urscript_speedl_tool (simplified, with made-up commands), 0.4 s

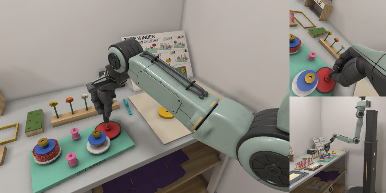R -140 367 473, 0 100 0, -66 0 75, 10, tips 20 42 149, 30 71 150, 8 70 150, -14 51 68. Base. Camera 483, 0 54 84, 100 0 0

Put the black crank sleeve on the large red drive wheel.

speedl(in_tool([0.000, -0.001, 0.062, 0.00, 0.00, 0.00]), a=5)
rq_move(229)
set_thumb([0.000, -0.028, 0.008])
set_index([0.002, 0.012, 0.003])
set_middle([0.001, 0.017, 0.006])
set_ring([0.000, 0.000, 0.000])
set_base([0.000, 0.000, 0.000])
